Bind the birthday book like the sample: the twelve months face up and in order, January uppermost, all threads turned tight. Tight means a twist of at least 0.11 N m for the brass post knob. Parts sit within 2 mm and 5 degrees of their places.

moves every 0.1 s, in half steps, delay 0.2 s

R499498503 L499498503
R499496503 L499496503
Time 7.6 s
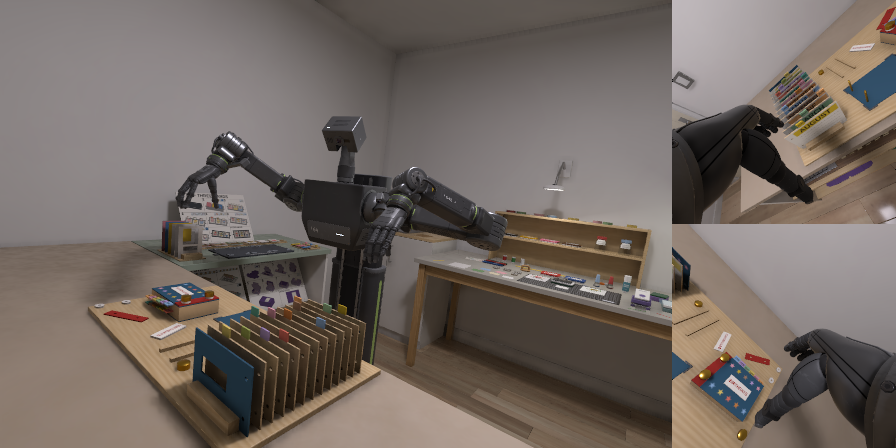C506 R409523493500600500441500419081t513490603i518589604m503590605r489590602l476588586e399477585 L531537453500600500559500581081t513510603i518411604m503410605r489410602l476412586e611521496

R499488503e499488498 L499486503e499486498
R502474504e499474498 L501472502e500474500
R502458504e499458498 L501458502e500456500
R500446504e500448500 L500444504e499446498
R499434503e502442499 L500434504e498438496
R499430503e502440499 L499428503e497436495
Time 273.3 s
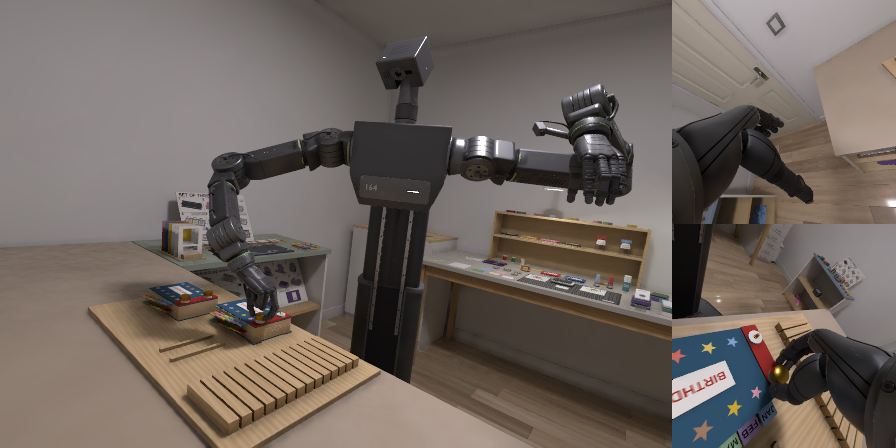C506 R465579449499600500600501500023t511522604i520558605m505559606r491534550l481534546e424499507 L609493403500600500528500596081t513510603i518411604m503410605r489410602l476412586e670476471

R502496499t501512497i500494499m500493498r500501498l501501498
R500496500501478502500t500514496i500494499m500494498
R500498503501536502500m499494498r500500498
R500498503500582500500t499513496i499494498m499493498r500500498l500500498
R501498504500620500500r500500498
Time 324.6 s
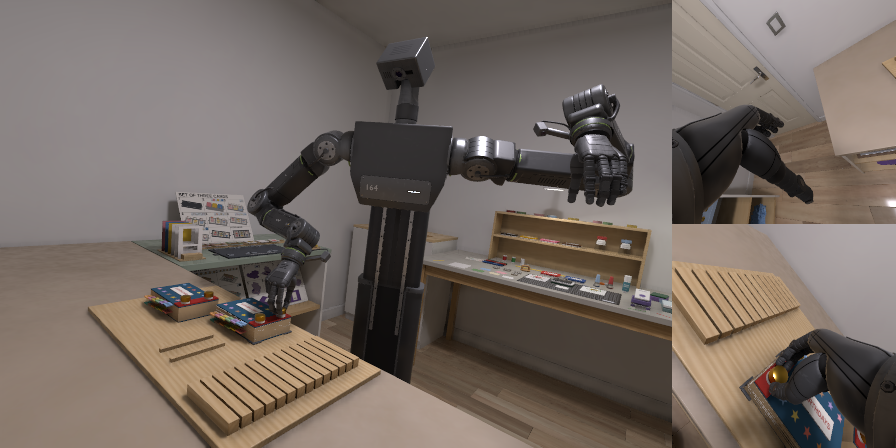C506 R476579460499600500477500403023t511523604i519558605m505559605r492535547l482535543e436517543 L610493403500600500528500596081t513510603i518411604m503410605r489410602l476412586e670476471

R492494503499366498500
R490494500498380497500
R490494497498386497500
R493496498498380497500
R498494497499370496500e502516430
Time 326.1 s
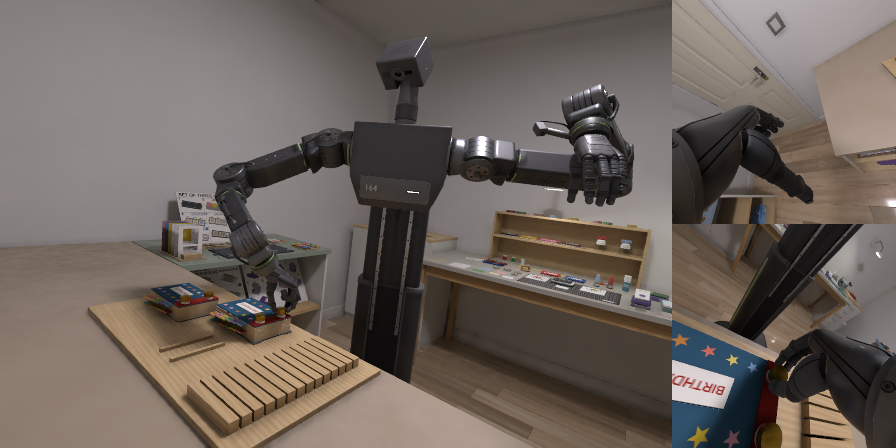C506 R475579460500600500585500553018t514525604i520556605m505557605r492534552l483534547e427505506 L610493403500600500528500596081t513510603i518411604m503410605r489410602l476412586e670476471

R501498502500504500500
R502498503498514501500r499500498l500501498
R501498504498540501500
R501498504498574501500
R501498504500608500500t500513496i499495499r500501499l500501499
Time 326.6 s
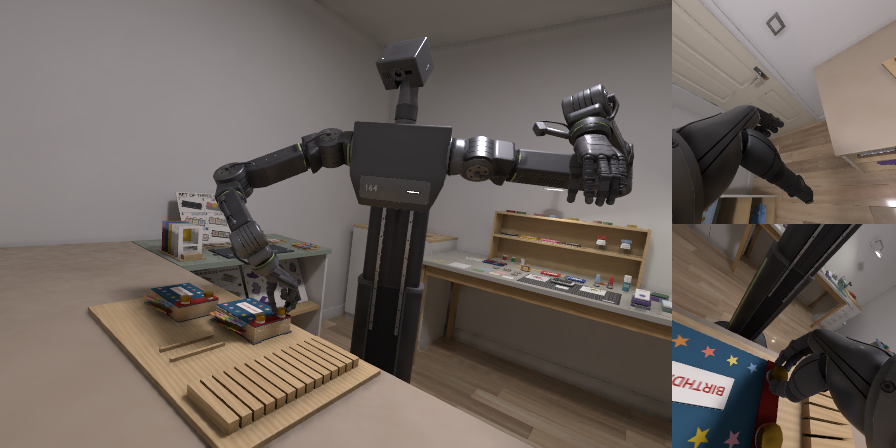C506 R475579460500600500587500550018t513525604i520555605m506557605r492534549l482534544e427505507 L610493403500600500528500596081t513510603i518411604m503410605r489410602l476412586e670476471

R501498504500634500500i499496499e475456582
R500498503500640500500t501511497m499494498r500501499
R500498503499634498500r500501499
R501498502498624497500t502509497i499497499
R502498503498618497500i499496499r500501500e506504566
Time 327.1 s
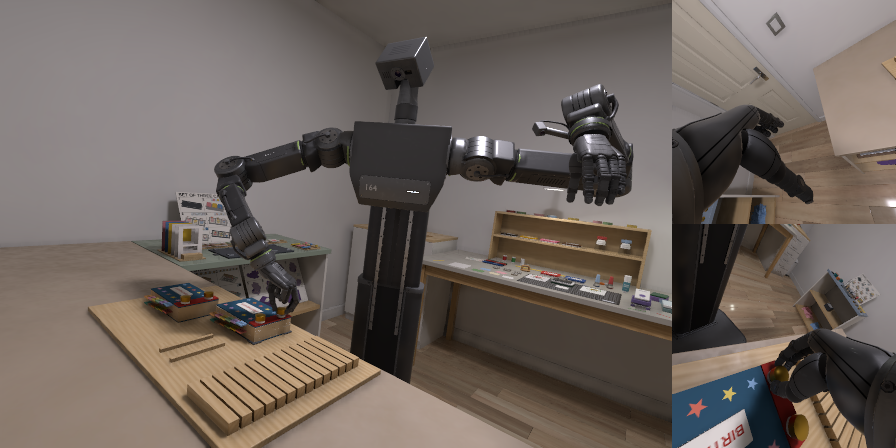C506 R475579461498600501596503471018t511526604i520555605m505558605r491535547l482535543e422498522 L610493403500600500528500596081t513510603i518411604m503410605r489410602l476412586e670476471

R502498503498616497500t502509498i499495499
R502498503496622498500t501513496i499493498m500492497
R501498502496634501500t502513496m500491497
R500498500494646502500
R497498500495650504500
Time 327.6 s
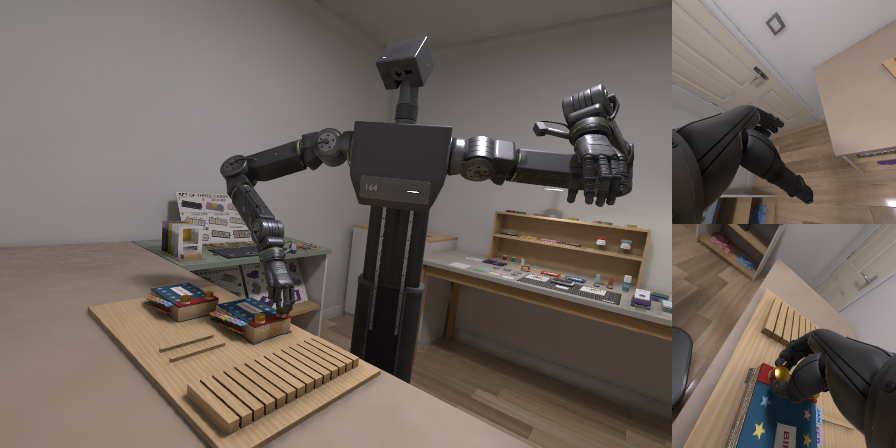C506 R476579461500600503541502409017t511526604i520555605m505558605r492536547l482535542e426503535 L609493403500600500528500596081t513510603i518411604m503410605r489410602l476412586e670476471

R497498500497640502500t502508498i499496499m500494498
R497498502500612503500t500502500i500499500m500499500
R497498502500568503500t499500500i500501500m500501500
R496498505500508503500t499499500i500501500m500502500
R496500505500450503500t499499500i500502500m500502500
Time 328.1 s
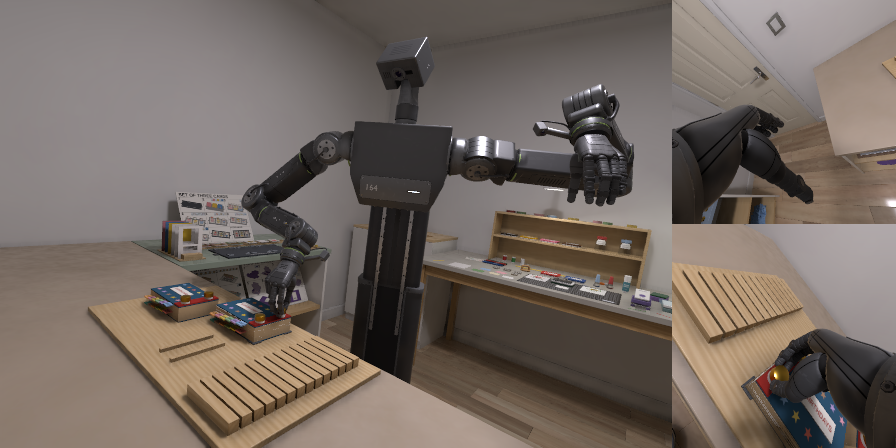C506 R476579460501600500451501413020t512525604i521556605m505558606r492536547l482535542e444525542 L610493403500600500528500596081t513510603i518411604m503410605r489410602l476412586e670476471

R498500504500400500500
R498500504500368500500
R498498504502354499500m500499500
R495496504502352499500t500498500i499499500r500499501l500499501
R494494502499364498500t501497500i499500500r500500503
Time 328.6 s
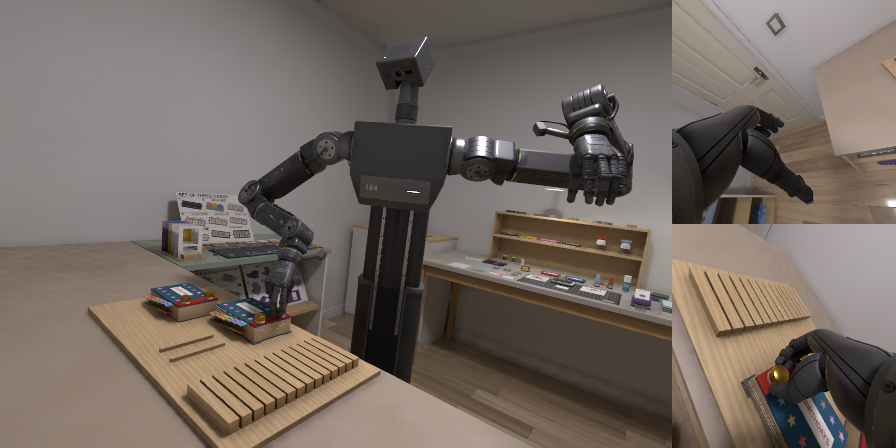C506 R477579461499600501498501400023t511524604i521558605m505560606r492536547l482535542e430510539 L609493403500600500528500596081t513510603i518411604m503410605r489410602l476412586e670476471

R490494500498378497500m500499499r500500503l501498502
R490494497498384497500m500498499l501498502
R493494498498380497500r500500501
R498494497499370496500r500499501l500500501
R502494499499358496500e511532420
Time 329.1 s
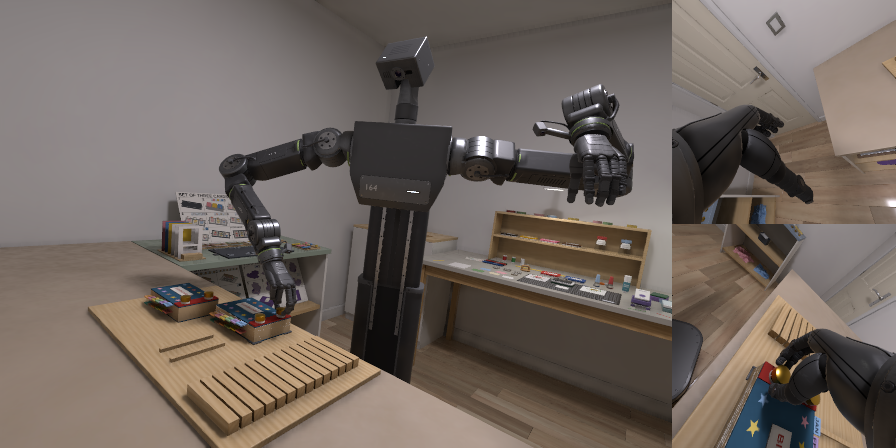C506 R475579461498600502579503439026t512521604i520558605m505560606r492536550l482533545e422498526 L610493403500600500528500596081t513510603i518411604m503410605r489410602l476412586e670476471

R504494499501352494500t501503500r500498505l500500505
R503496500500362497500t501504499i500498499m500498499
R502496499500384497500t501508498i500496499m500496498r500500502l500500502e524526413
R500496500502432499500t501513497i499494499m500494498r500500498l500500498e512504440
R502496499502482499500t501513496i499494499m500494498l501500498
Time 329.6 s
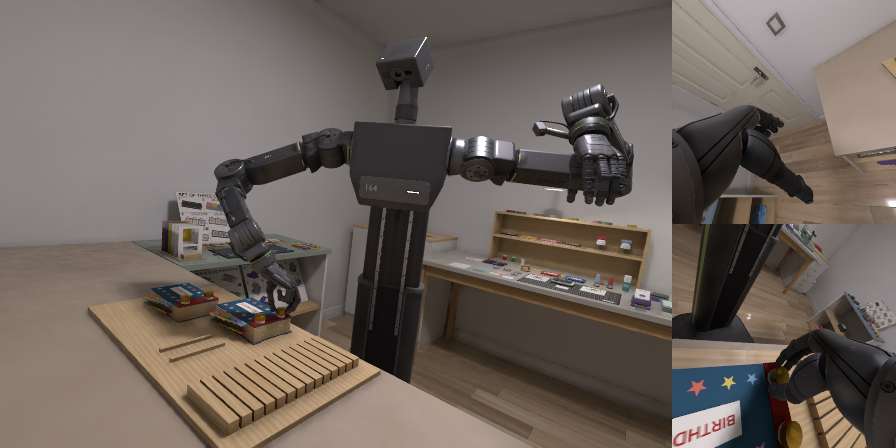C506 R475579461499600499595501530022t513523604i520557605m505558605r492534555l482533549e426505510 L609493403500600500528500596081t513510603i518411604m503410605r489410602l476412586e670476471

R501498502500542500500r500500498l501501498
R502498503500588500500i500495499m500493499r500500498l501501498
R501498504500622500500t499512497r500500498
R500498503500638500500m500493498r500500498l500500498
R498498501500638500500r500500498l500500498
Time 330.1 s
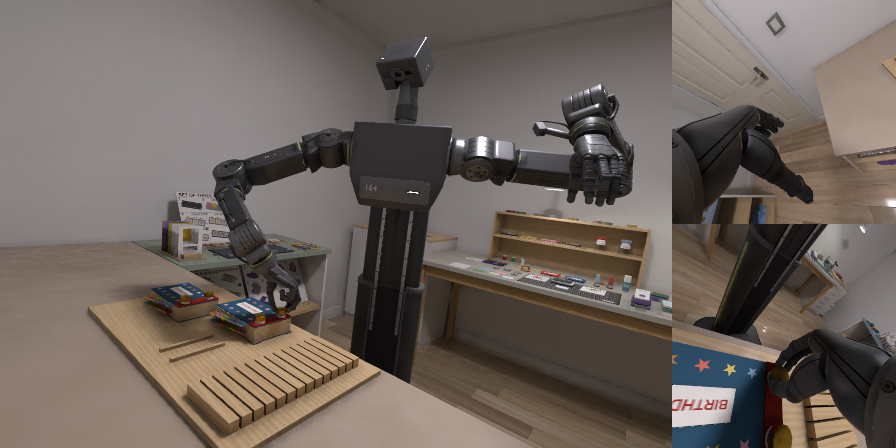C506 R476579461499600500598501521018t514525604i520555605m505557605r492534552l483534546e424501514 L609493403500600500528500596081t513510603i518411604m503410605r489410602l476412586e670476471

R498498501497630500500
R501498502498622497500r500501498l500501498e501492567
R502498503498618497500e515520575
R502498503498618497500
R501500502497626500500
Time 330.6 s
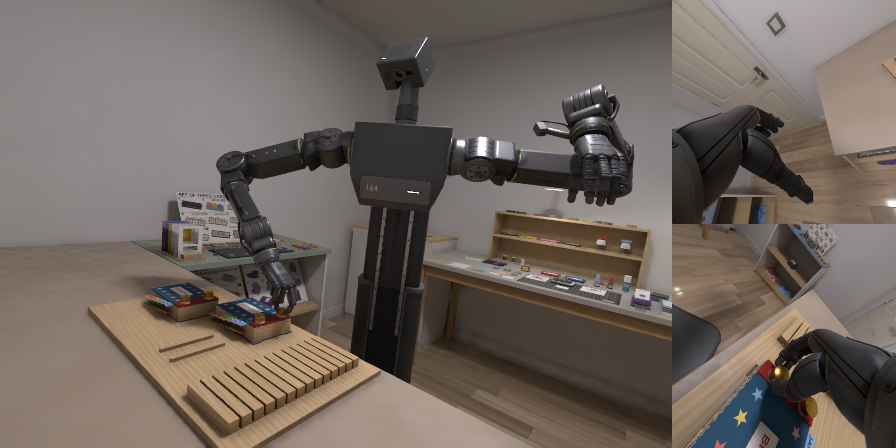C506 R476579461498600502575503434018t513526604i521555605m506558605r492534549l482534543e423498529 L610493403500600500528500596081t513510603i518411604m503410605r489410602l476412586e670476471

R500498500496640501500t502510497m499491497r499501499l500501500
R497498500495648504500
R496498501495650504500t503509497
R496498501497626502500t500504499i499498500m500496499
R497500502500594503500t498500500i499500500m501501500r501499500l500499500
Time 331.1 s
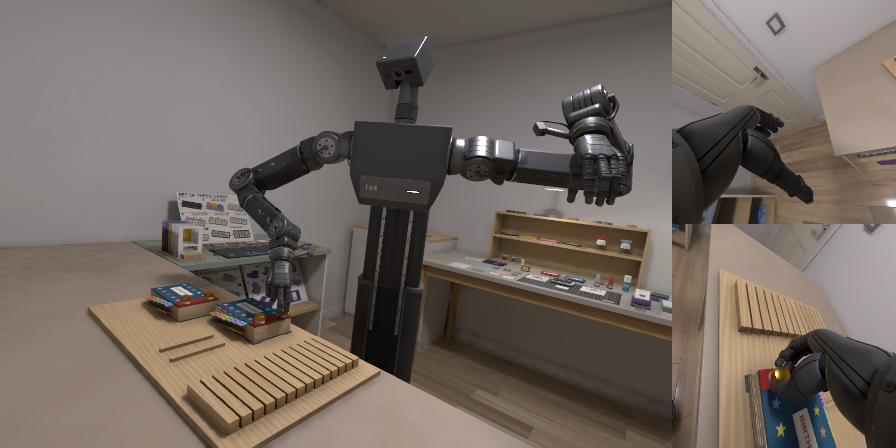C506 R477579461501600502491502400018t513526604i520555605m505558605r491535547l482535543e436516542 L610493403500600500528500596081t513510603i518411604m503410605r489410602l476412586e670476471

R498500504500538503500t498500500i500501500m501502500
R498500504500480503500t498500500i500501500m500503500
R498500504500422503500t499499500i500501500m500502500
R496500505500380500500
R498500504502358499500t499500499m500499500
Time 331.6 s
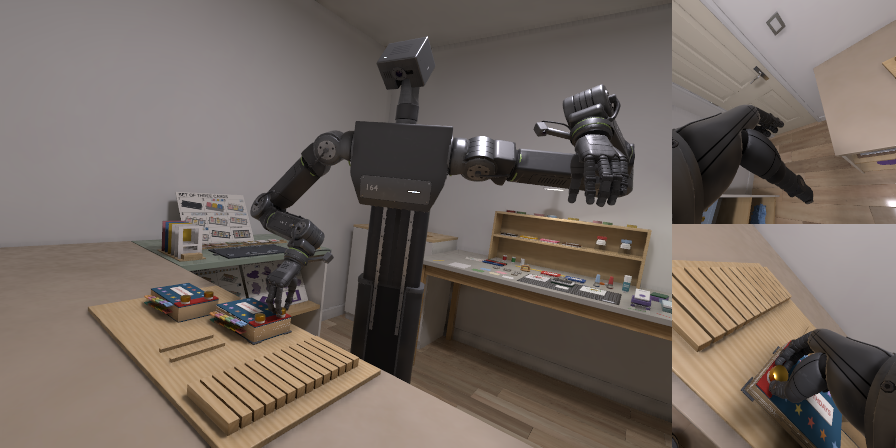C506 R476579460500600500454500411022t512524604i520557605m505560605r492535547l482535543e442523544 L610494403500600500528500596081t513510603i518411604m503410605r489410602l476412586e670476471

R496498505502350499500t500500499m500498500
R495496504500358497500t500498500r500500501l500500501
R493494501499372498500r500500503l500500502
R490494497498384497500l500500502
R490494497499384498500r499500502
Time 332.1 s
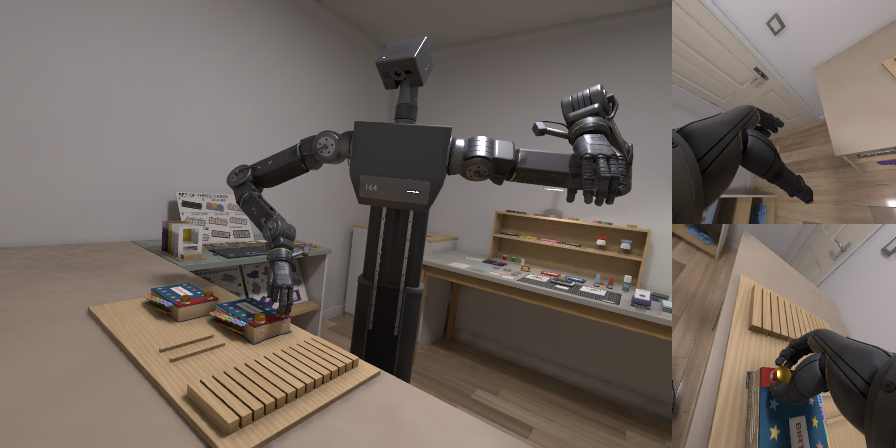C506 R477580461498600502548503412023t512523604i520558605m505560606r492534548l482534543e424501532 L609493403500600500528500596081t513510603i518411604m503410605r489410602l476412586e670476471

R496494498499376496500t501499500r500500502l500500501
R500494497499364496500
R504494499501354494500
R503494498501356494500t501501500m500498499r500499504l501498505e523540406
R502494499502370496500t501505499i499497499m500496499r499499503l501498504e524528403
